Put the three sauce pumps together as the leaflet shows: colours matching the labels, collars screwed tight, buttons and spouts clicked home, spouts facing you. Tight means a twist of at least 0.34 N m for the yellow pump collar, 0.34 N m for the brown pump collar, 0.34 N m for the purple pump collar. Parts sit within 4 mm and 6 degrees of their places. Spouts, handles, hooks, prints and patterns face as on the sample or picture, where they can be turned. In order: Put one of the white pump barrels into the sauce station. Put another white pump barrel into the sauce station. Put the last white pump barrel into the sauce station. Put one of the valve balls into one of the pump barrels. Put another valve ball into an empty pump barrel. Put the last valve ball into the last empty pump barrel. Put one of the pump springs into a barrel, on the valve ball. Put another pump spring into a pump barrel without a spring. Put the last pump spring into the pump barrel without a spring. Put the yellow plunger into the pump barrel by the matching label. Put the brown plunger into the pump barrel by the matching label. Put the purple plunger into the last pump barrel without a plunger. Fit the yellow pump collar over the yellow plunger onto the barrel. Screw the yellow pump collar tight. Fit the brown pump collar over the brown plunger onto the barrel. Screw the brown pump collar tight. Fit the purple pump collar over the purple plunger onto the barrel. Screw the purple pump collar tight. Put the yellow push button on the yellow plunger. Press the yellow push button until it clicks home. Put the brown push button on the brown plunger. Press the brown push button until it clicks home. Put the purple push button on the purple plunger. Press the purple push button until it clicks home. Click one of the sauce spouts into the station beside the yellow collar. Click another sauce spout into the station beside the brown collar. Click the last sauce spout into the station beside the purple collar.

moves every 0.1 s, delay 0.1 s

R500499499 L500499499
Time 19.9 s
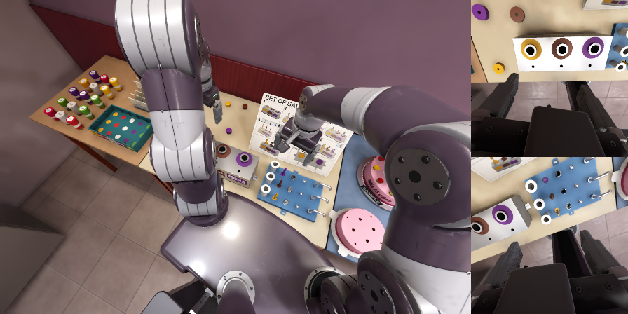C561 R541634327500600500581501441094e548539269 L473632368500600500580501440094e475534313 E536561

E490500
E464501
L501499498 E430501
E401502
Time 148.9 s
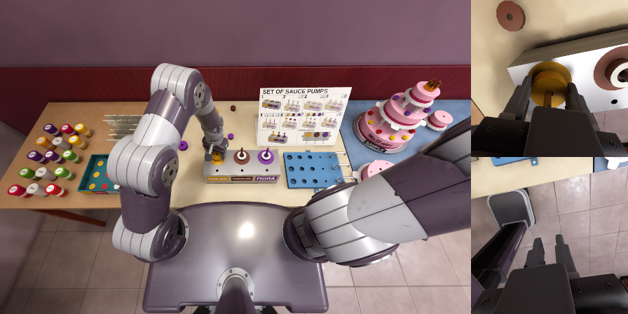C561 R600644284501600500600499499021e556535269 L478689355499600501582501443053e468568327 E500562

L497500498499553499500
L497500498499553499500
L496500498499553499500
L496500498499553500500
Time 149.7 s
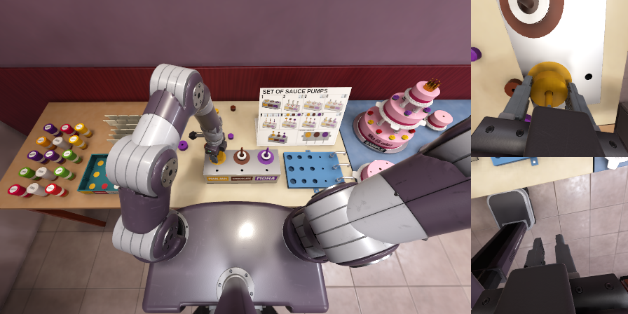C561 R600644285501600500600499499021e555535269 L478689355501600500445501416053e467569327 E500562

L496500500500552501500
L496500500500552500500
L496500500500551500500
L497500501500544500500
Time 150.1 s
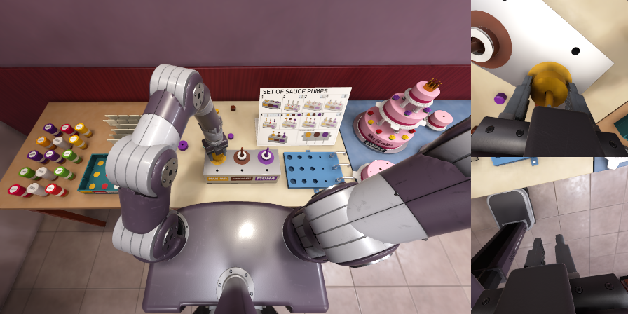C561 R600644285501600500600499499021e555535269 L478689354500600500403500476053e468569327 E500562

L497500501500533500500
L497500501500518500500
hold
hold
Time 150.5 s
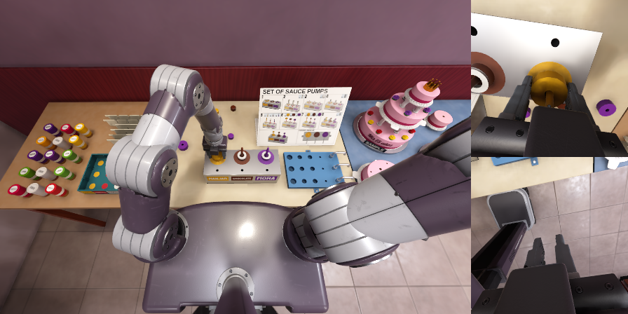C561 R600644285501600500600499499021e556535269 L478689355500600499400500507053e468569327 E500562

L498500501500500500511
hold
hold
L499499499
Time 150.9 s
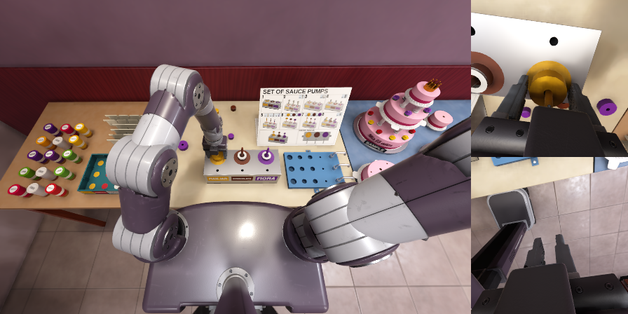C561 R601644285501600500600499499021e556535269 L478689355500600499400500508064e468569327 E500562

L500499499501498500500
L499499499501487500500
L499499499500475500500
L499499499500461500500
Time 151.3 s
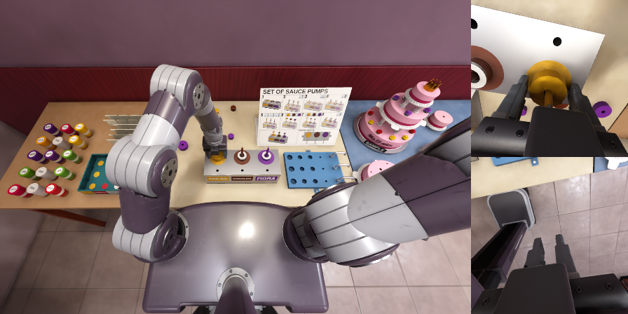C561 R601644285501600500600499499021e556535269 L478689355500600500401500489064e468569327 E500562

L499499499500450500500
L499499499500446500500
L499499499500445500500
L500499499500445501500
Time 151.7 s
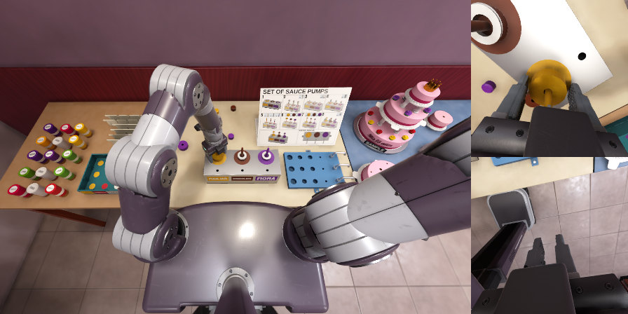C561 R601644285501600500600499499021e556535269 L478689355500600500435500424064e468569327 E500562

L500500499499445501500
L499500500500445500500
L499499500500445500500
L499499499500444500500
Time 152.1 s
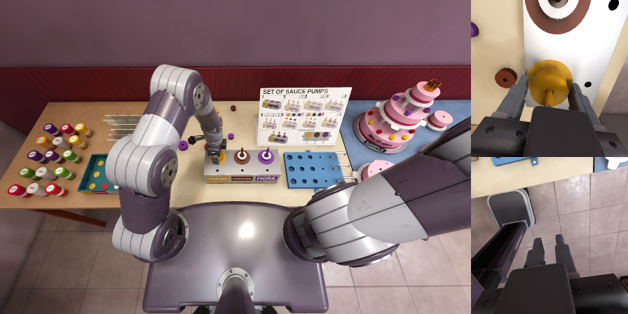C561 R601644285501600500600499499021e556535269 L478689355500600500509500400064e468569327 E500562

L499499499500444500500
L499500499500445500500
L499499499500445500500
L500499499500445500500
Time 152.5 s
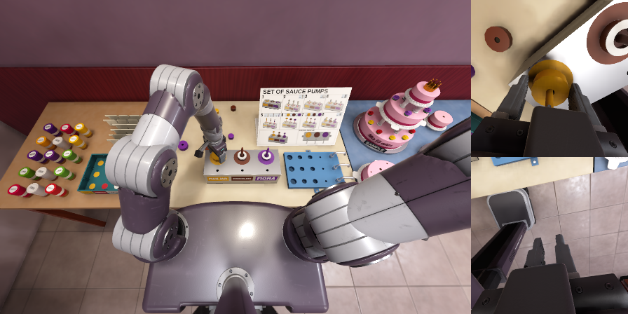C561 R601644285501600500600499499021e556535269 L478689355500600500579500438064e468569327 E500562

L500499499500445500500
L499500499499445500500
L499500499499445500500
L499499499500445501500
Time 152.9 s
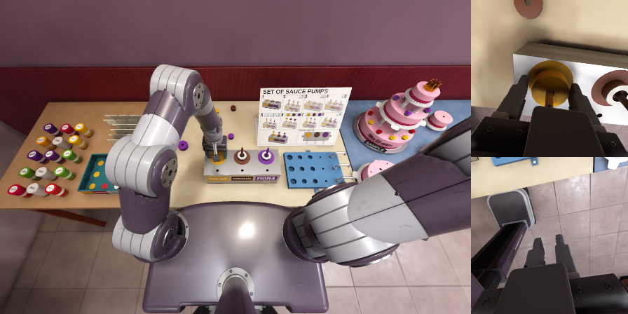C561 R601644285501600500600499499021e556535269 L478689355500600499599500514064e468569327 E500562

L499499499500445501500
L499499500500445500500
L500499500500444500500
L500500499500445500500
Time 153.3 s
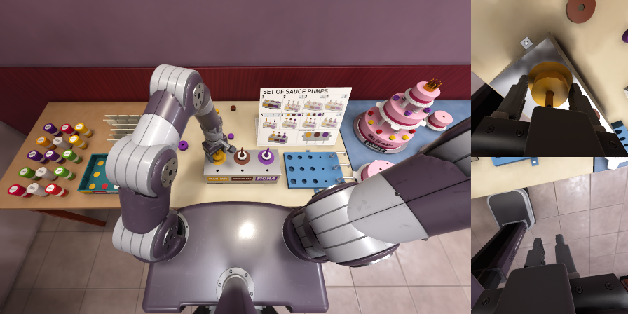C561 R601644285501600500600499499021e556535269 L478689355500600499559501581064e468569327 E500562

L499500499500445500500
L499499499500445501500
L499499499500445501500
L499499499501445501500
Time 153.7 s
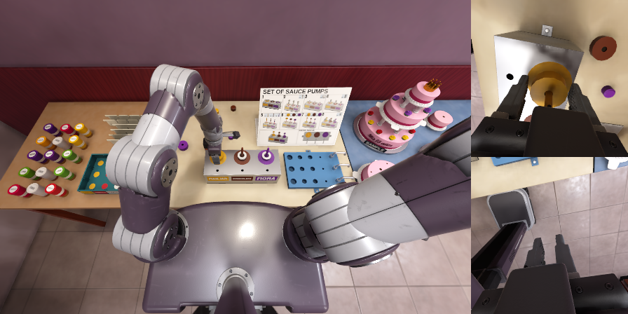C561 R601644285501600500600499499021e556535269 L478689355500600499483501598064e468569327 E500562

L499499499501446500500
L500499499500455500500
L499500499500466500500
L500499500500481500500
